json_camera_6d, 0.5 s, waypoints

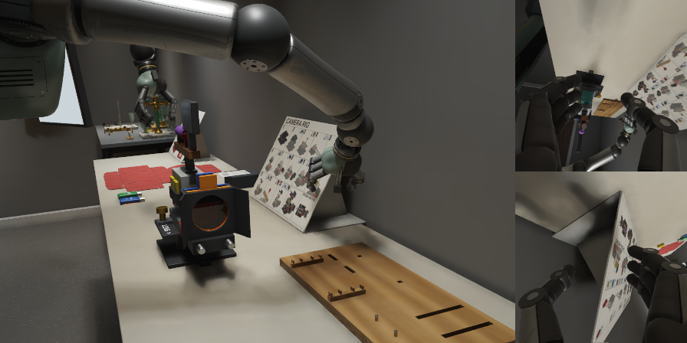R 189 28 1188, -7 51 86, -98 -17 2, 75, tips 0 -47 145, 23 45 147, 0 45 147, -23 45 146. L -297 -166 1428, 29 93 -22, 86 -14 50, 56, tips 0 38 145, 23 -36 147, 0 -36 146, -23 -36 146. Base. Camera 406, -5 -98 -21
{"right": {"position": [0.189, 0.028, 1.188], "rotation": [-0.158, 0.843, -0.514, -0.985, -0.173, 0.019], "gripper": 0.075, "thumb": [0.000, -0.047, 0.145], "index": [0.023, 0.045, 0.147], "middle": [0.000, 0.045, 0.147], "ring": [-0.023, 0.045, 0.146]}, "left": {"position": [-0.297, -0.166, 1.428], "rotation": [-0.431, 0.329, 0.840, 0.856, -0.145, 0.496], "gripper": 0.056, "thumb": [0.000, 0.038, 0.145], "index": [0.023, -0.036, 0.147], "middle": [0.000, -0.036, 0.146], "ring": [-0.023, -0.036, 0.146]}, "base": [0.000, 0.000, 0.000]}

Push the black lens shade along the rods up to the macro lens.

{"right": {"position": [0.184, 0.031, 1.196], "rotation": [-0.158, 0.843, -0.514, -0.985, -0.173, 0.019], "gripper": 0.054, "thumb": [0.000, -0.036, 0.145], "index": [0.023, 0.033, 0.147], "middle": [0.000, 0.033, 0.147], "ring": [-0.023, 0.033, 0.146]}, "left": {"position": [-0.297, -0.166, 1.428], "rotation": [-0.431, 0.329, 0.840, 0.856, -0.145, 0.496], "gripper": 0.056, "thumb": [0.000, 0.039, 0.145], "index": [0.023, -0.036, 0.147], "middle": [0.000, -0.037, 0.146], "ring": [-0.023, -0.036, 0.146]}, "base": [0.000, 0.000, 0.000]}
